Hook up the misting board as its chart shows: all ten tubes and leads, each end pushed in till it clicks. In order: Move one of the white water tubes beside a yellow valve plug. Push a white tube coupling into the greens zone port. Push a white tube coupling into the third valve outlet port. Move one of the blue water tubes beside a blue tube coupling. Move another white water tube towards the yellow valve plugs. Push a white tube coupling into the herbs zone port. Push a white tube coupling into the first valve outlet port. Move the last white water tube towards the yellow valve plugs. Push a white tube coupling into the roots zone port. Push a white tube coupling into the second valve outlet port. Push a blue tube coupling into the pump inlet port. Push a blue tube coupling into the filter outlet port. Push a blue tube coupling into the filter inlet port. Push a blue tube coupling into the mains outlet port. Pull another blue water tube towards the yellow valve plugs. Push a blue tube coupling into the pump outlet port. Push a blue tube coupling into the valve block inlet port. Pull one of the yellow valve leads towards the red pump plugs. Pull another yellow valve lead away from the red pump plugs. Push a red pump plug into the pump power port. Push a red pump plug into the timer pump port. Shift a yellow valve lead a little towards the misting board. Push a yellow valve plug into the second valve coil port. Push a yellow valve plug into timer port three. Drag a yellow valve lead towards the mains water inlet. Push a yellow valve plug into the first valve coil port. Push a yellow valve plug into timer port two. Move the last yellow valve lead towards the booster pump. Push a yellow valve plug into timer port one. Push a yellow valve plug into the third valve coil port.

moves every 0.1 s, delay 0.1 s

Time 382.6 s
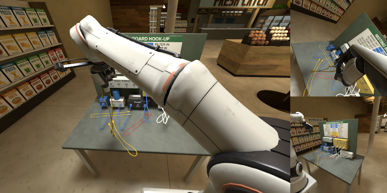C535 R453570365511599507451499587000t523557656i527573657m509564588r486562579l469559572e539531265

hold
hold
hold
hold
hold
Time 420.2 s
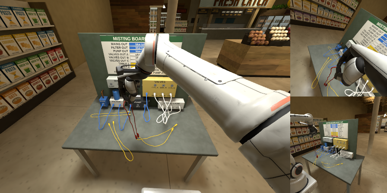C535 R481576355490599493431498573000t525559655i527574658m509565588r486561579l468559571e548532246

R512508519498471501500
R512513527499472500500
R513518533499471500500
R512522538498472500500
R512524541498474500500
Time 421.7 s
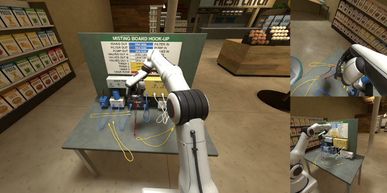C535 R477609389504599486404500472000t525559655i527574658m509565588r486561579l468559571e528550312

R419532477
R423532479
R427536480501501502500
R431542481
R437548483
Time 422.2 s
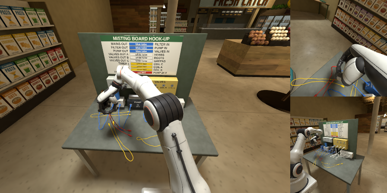C535 R435629378506599486404502472000t525559655i527574658m509565588r486561579l468559571e511557313

R444552485
R451555488
R459555490
R467556492
R473556493
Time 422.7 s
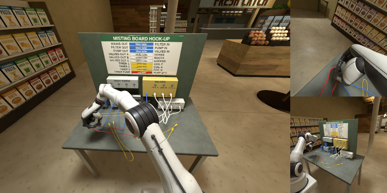C535 R408658372505599485404501472000t525559655i527574658m509565588r486561579l468559571e497573318

R479556495
R484553497
R489548499
R493540499
R496532499
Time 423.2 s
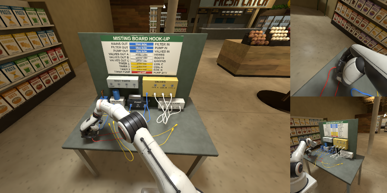C535 R399687370505599486404501472000t525559655i527574658m509565588r486561579l468559571e489588322

R498524499
R500516500
R500507499t503522486i505477484
Rt502518489i504481487m500500499r500501499
R501501499t502516491i503483489
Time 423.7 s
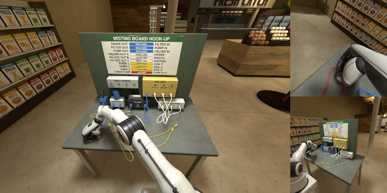C535 R397696371503599486404500473000t525558655i526574658m509565588r486561579l468559571e488592323

Rt502518489i504481487
R501500500t502516491i503484489m500499502r500499501l500500501
R500499500t499500498i500500497m500498507r500500504l502497503
Rt497480504i497521503m500496512r500498506l502496507
R500499500t497471505i495529504m500499510r500496512l501498507
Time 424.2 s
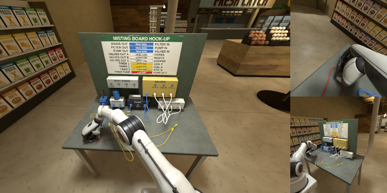C535 R397696371503599486404500473000t524554655i526580657m509562595r486561583l470556575e488593323

Rt496473505i496526504m500500509l500499506
R501501499t496480503i496517502m500501506r500499506
R502502499t497486502i498510501r500500503l501500502
R502502499t497489502i498507501l501500503
R502502499i499503501
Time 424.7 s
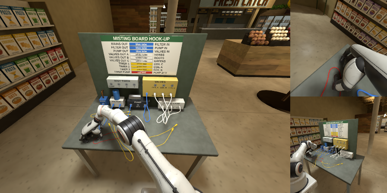C535 R397695371503599487404500473038t520526659i522609661m509562605r486557594l470555582e488592323

R502501499t499495502i499501501l500500502
R502500499t502497502i500499501
R502499499t503498501i500497500
R502498499t504499501i501495499
R502496499t504501500
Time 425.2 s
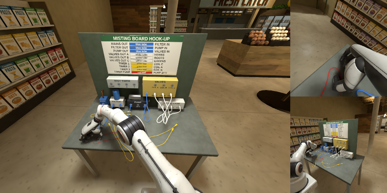C535 R397694371504599487404500473039t522524660i522607662m509562605r486557594l470555584e488592322

R501493499t503502500i500497500
R500490499t499504500i500499500
R501486499t498504500
R501481499
R501481499
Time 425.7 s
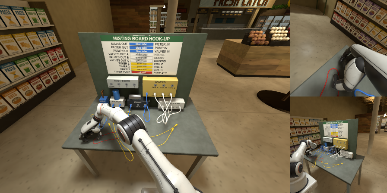C535 R397689371503599487404499473033t522529660i522604661m509562605r486557594l470555584e489588322

hold
R501497499
hold
hold
R510494495498502498500t501505494i501495495
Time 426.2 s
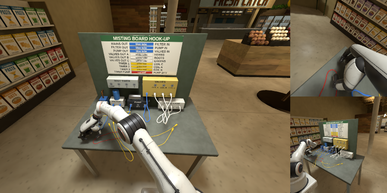C535 R397686371503599487404500473033t522529660i522604661m509562605r486557594l470555584e490587321

R520490492495506495500t502510494i502489495
R529487490492512491500t502510496i502489497
R533488489488517487500t501507499i501494499
R535489489487519485500i501495500
R537490489487520484500t500503500i500497500
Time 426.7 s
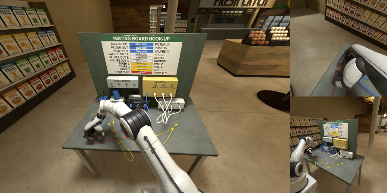C535 R412681366515594468401514496014t524541654i525592657m509562605r486557594l470555584e495576319

R538490488487520483500t500501500
R539491489488521483500t500502500
R539492490489521483500t501501499i501496498m500500499r500500499l501500499
R539492490489521484500t500501500i500499500m500500501r499500500l501500500
R540492491490521484500r499500500
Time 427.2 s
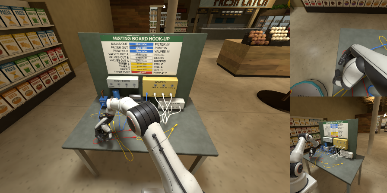C535 R433676359521578441415544528010t525544654i525588656m509562605r486557594l470555584e503566317

R540493491490521483500r500500501l500500501
R540493492491522483500r501500500
R540494493491522483500
R541494493492522484500
R541495493493522484500
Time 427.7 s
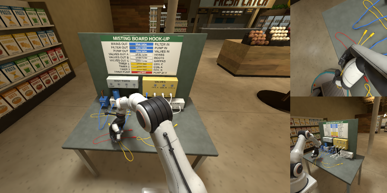C535 R454673354511561422449571548010t524544654i525589657m509562606r486557594l470555585e512558314

R541494494493522484500
R541494495493522484500
R541495495494522484500
R541496495495522484500
R542495496495523483500
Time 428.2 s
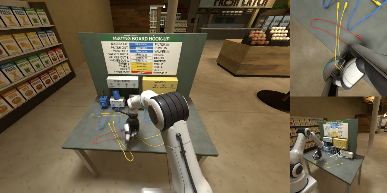C535 R475670351490551415494585552010t524544654i525589657m509562606r486557594l470555585e522551310

R542495496495523484500
R542496497496523484500
R541496497497523484500
R541496498497522484500
R542496498497523484500
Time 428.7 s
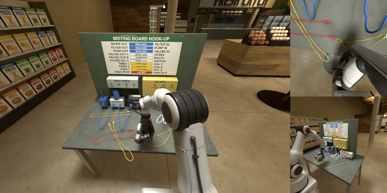C535 R495668350466552421540583538010t524544654i525589657m509562606r486557594l470555585e531545306

R541496499498523484500
R541497499498523484500
R540497500499523484500
R540497500499523483500
R540497501500522483500
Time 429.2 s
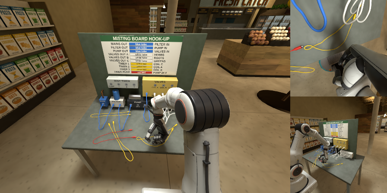C535 R516667352450563440573568509010t524544654i525589657m509562606r486557594l470555585e538542301

R540498502500522483500
R539497503500523483500
R539498504501523483500
R539499504501522482500
R538499505501522482500
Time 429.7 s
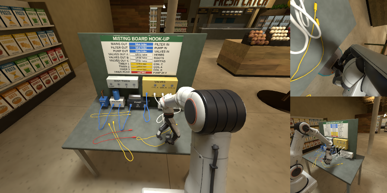C535 R537667355450579464587543474010t524544654i525589657m509562606r486557594l470555585e542540298

R538499507502522482500
R538500507502522482500
R538501508503522481500
R538501509503522480500
R537501510503521480500
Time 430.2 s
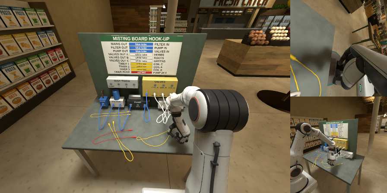C535 R559668361469594487578517439010t524544654i525589657m509562606r486557594l470555585e546542301

R536502512504521480500
R536503512505520480500
R535503512505520480500
R534504512505520480500
R533505513506519479500
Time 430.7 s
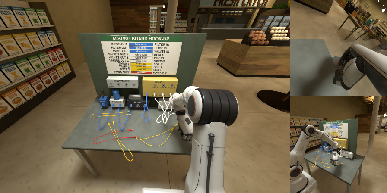C535 R579670369503600501551500414010t524544654i525589657m509562606r486557594l470555585e548547310

R532505513507518478500
R530504513507517479500
R525504511507515481500
R521504509507513483500
R516503507506509487500
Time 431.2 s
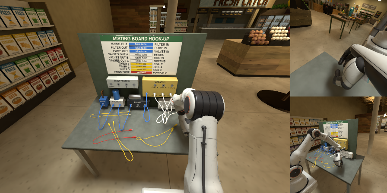C535 R596672376539592507521498402010t524544654i525589657m509562606r486557594l470555585e550556320

R513502505504506492500
R507500502
R502499500501501499500
hold
hold
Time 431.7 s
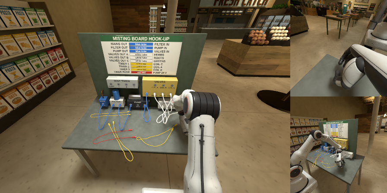C535 R600673378547588508515500401010t524544654i525589657m509562606r486557594l470555585e551558323

hold
hold
hold
R500500499
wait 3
R500499499 B500502500
B500507500
B500516500
B500524500
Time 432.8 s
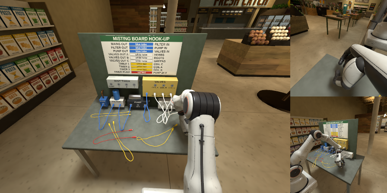C535 R600673378546588508515501401010t524544654i525589657m509562606r486557594l470555585e549558323

B501532500
B501539501
B500546501
B500553500
B501558500
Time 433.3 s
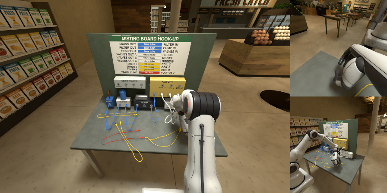C535 R600673378546588508515501401010t524544654i525589657m509562606r486557594l470555585e547558323

B501562501
B501565501
B501568501
B501570501
B501571501
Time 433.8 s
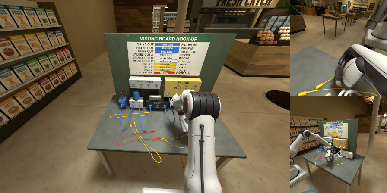C535 R600673378546588508515501401010t524544654i525589657m509562606r486557594l470555585e547558323

B501571500
B501569500
B500566501
B500563501
B501558501
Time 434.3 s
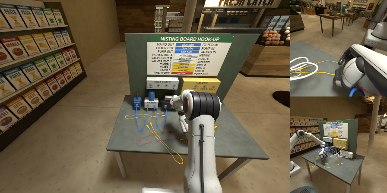C535 R600673378547588508515500401010t524544654i525589657m509562606r486557594l470555585e548558323

B501554500
B501548500
B500541501
B500534501
B500526500
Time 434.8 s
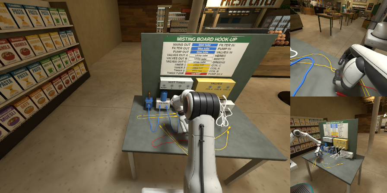C535 R600673377547588508515500401010t524544654i525589657m509562606r486557594l470555585e550558322

B501519500
B500511500
hold
hold
hold
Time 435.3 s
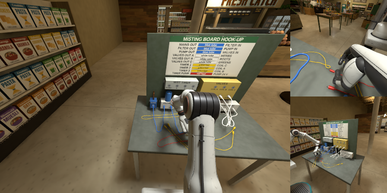C535 R600673378547588508515500401010t524544654i525589657m509562606r486557594l470555585e551558323

hold
hold
hold
R499501499
R498503499
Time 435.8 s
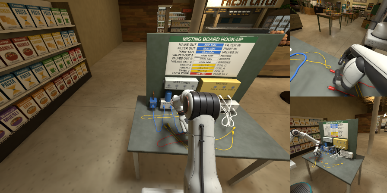C535 R600673378546588508515501401010t524544654i525589657m509562606r486557594l470555585e551558323

R496510499
R495518500
R497524500
R501525500
R504521500
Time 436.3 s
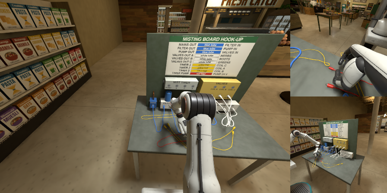C535 R598682378547588507515500401010t524544654i525589657m509562606r486557594l470555585e551563327

R506516500
R504509500
hold
hold
hold
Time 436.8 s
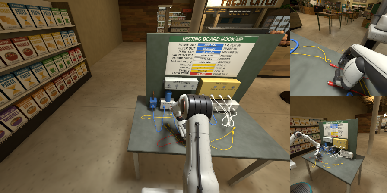C535 R600688378547588507515500401010t524544654i525589657m509562606r486557594l470555585e552566329

hold
hold
R515506492501506500500
R527513487501510500500
R522515490500507501500
R507513496
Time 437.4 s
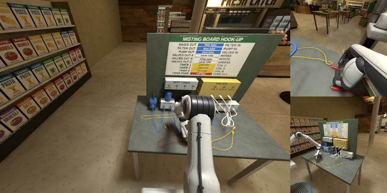C535 R607692375547588504506501400010t524544654i525589657m509562606r486557594l470555585e557569331

R500510499
R499507499
R500504499
hold
hold
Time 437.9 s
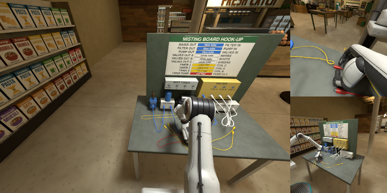C535 R608697375547588503506501400010t524544654i525589657m509562606r486557594l470555585e557571332

hold
Rt500505500i501495500
hold
Rt500504500i500495500
Rt500502500i500495500
Rt500502500i500495500
